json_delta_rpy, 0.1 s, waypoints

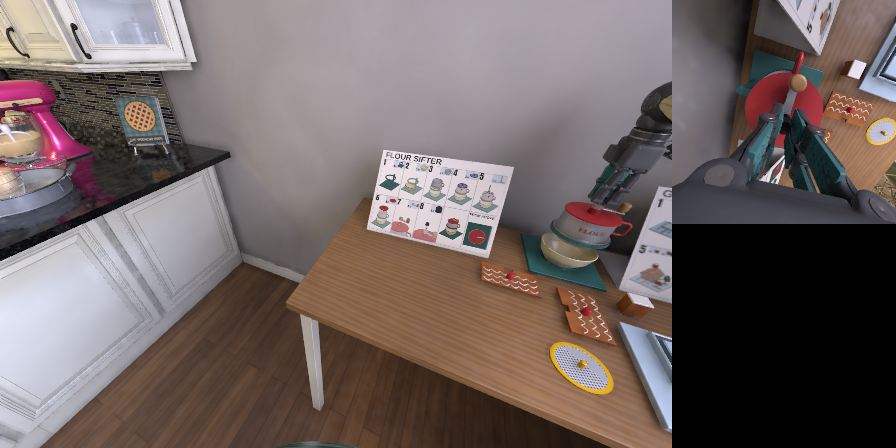R 958 -405 1067, 0 0 -100, -100 3 0, 13. Base. Camera 131 33 1397, 75 32 -58, 39 -92 0

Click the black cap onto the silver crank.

{"arm": {"position": {"x": 0.1, "y": 0.1, "z": -2.5}, "rotation": {"roll": -0.3, "pitch": 0.4, "yaw": 0.5}, "grip": 0.00}, "base": {"forward": 0.5, "left": 0.0, "turn_left": 0.0}}
